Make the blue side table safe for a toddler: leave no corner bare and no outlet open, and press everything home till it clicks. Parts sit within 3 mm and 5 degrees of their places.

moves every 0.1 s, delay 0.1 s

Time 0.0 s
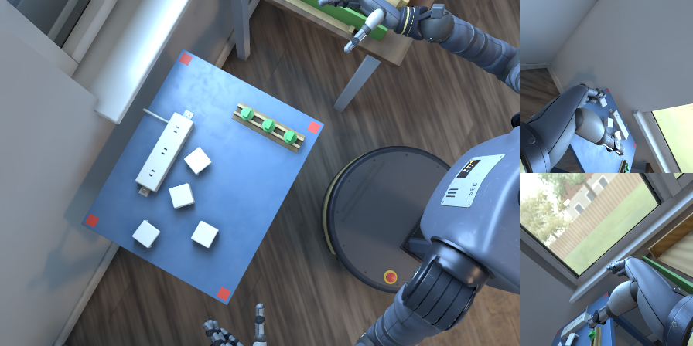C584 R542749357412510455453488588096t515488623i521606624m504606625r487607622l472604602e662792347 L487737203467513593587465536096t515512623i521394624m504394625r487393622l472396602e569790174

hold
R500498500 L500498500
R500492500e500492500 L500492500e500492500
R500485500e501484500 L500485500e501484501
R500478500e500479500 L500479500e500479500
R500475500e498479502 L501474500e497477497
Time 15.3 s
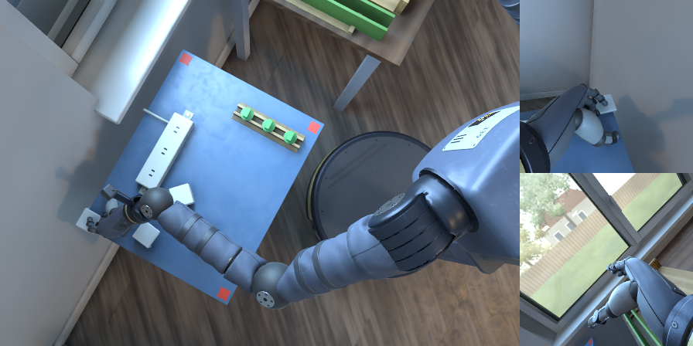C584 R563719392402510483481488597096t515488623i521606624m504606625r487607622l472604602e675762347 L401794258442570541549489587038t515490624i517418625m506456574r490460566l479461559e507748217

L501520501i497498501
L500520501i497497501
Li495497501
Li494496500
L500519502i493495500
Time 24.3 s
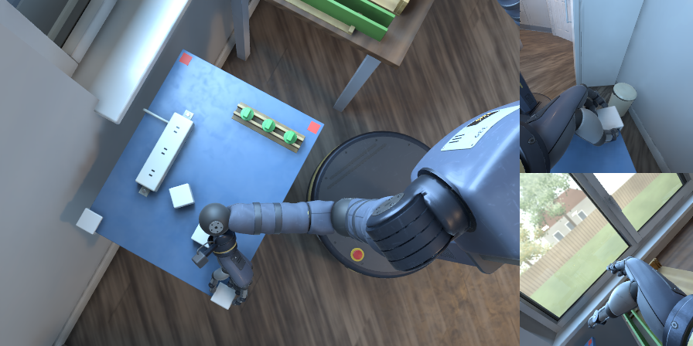C584 R563719392402510483481488597096t515488623i521606624m504606625r487607622l472604602e675762347 L479797205464568436413500549030t515485624i515424625m506455563r489457556l478459551e552773252

Lt500503500i500497500
Lt500504500i500496500
Li500495500m500501505r500502504l500501502
Lm500502507r500501503l501502505
Lm500502508r500502507l500501504
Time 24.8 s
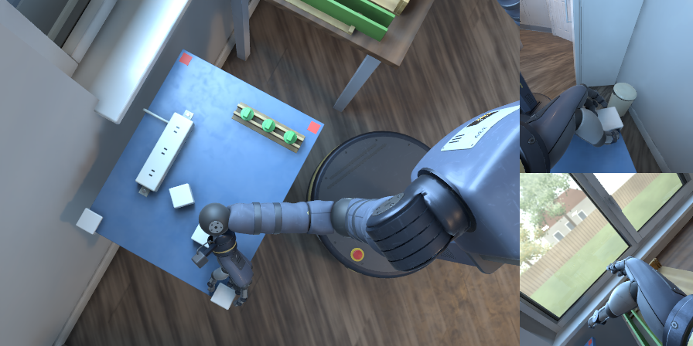C584 R563719392402510483481488597096t515488623i521606624m504606625r487607622l472604602e675762347 L479797205464568436413500549037t515490624i515419625m506456564r490457557l478459552e552773252

Lm500500506r500500504
L500499500m500499504r500500502l500500502
L500494500t500499500r500500502
L500489500l501500502
L499489501501500501500m500500501r500500502
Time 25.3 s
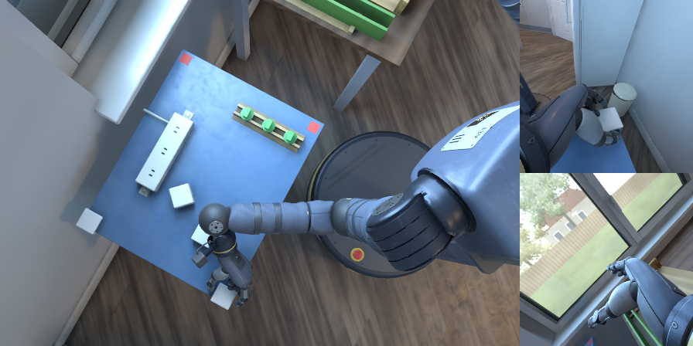C584 R563719392402510483481488597096t515488623i521606624m504606625r487607622l472604602e675762347 L479796205464568436413500549039t515490624i515417625m506456573r490459563l478460557e552773252

L496491503r500500502l501500502
L491494506503500502500e491498509
L485497510505500504500r500501501e488497514
L483499512506500505500r500501501e486496518
L484500511506500504500e487496515
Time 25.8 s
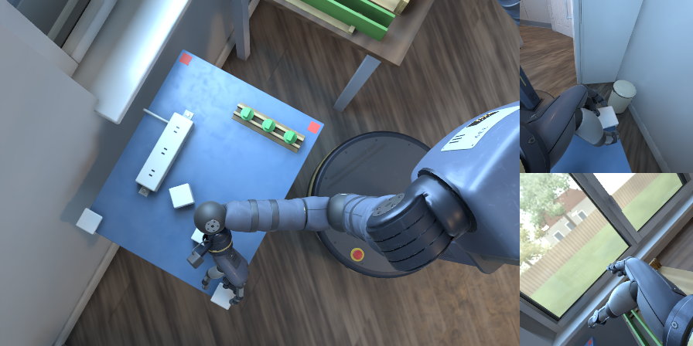C584 R563719392402510483481488597096t515488623i521606624m504606625r487607622l472604602e675762347 L475791208461569439413494549038t515490624i515417625m506456574r490459565l479460559e549772256

L490502507504500502500
L496504503502501501500
L499509501
L500513501
L500514501
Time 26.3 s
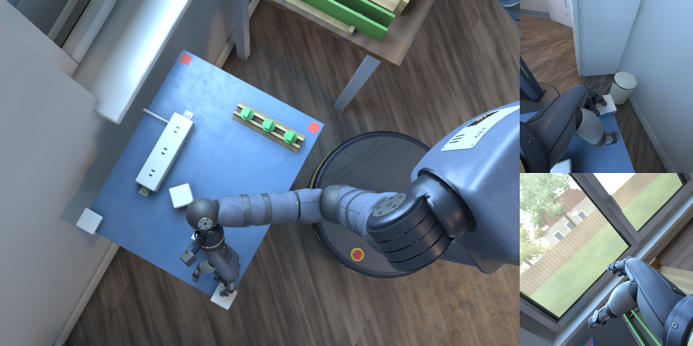C584 R563719392402510483481488597096t515488623i521606624m504606625r487607622l472604602e675762347 L470793211458571444414488549038t515490624i515417625m506456574r490460566l479460559e545771260

L499517501501500500500
L498520500
L498521500i495497500
L497520499i494497500
Li492497500
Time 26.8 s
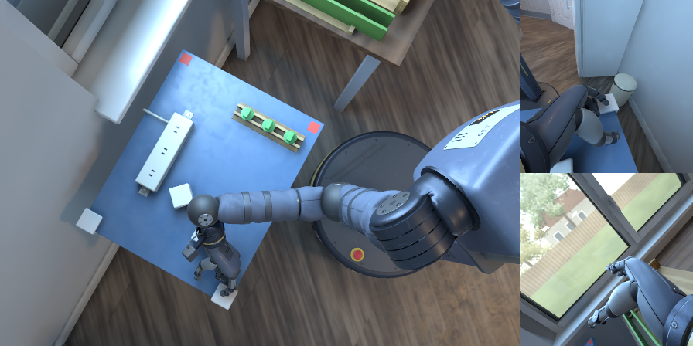C584 R564719392402510483481488597096t515488623i521606624m504606625r487607622l472604602e675762347 L471795212459569441413490548037t515490624i521419625m506456574r490460566l479460559e545771260

Li491497500
Li490497500
L497516498t500501500i489495500
L497505498i488495500
L498493499i488495500
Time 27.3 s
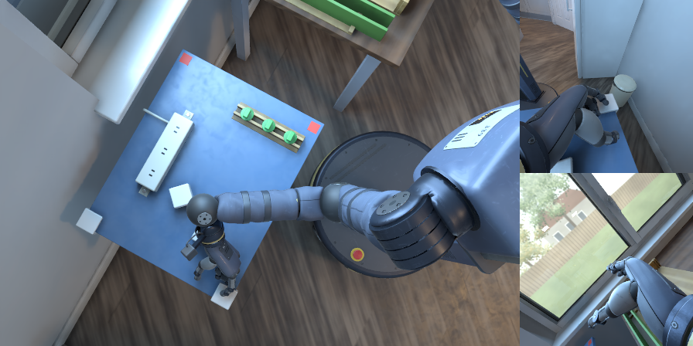C584 R564719392402510483481488597096t515488623i521606624m504606625r487607622l472604602e675762347 L471795212460569440413491549038t515490624i519418625m506456574r490460566l479460559e545771260

L499485500504502501500i490495500
L501480503502504501500i494497499e504501497
L501479506500509501500i501502500e510503488
L501483508500514501500i503504499e516504481
L500489510499517500500e519504478
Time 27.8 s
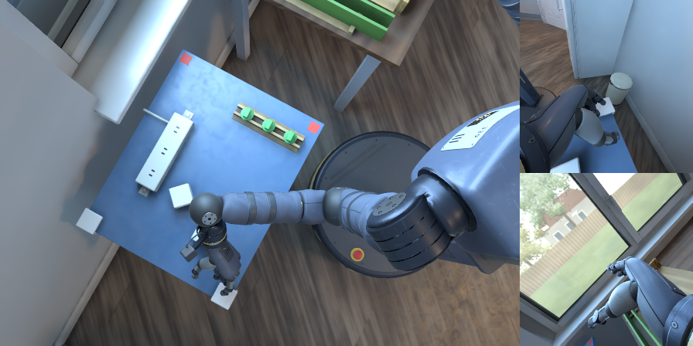C584 R563719392402510483481488597096t515488623i521606624m504606625r487607622l472604602e675762347 L470786214454571447419489557040t515490624i512413626m506456574r490460566l479460559e547772258

L499494511499518499500i502501500e520503477
L499498511499519499500e520502475
L500499511499519500500e521501476
L500500511498519500500e520500475
L500500510498518500500e517499471
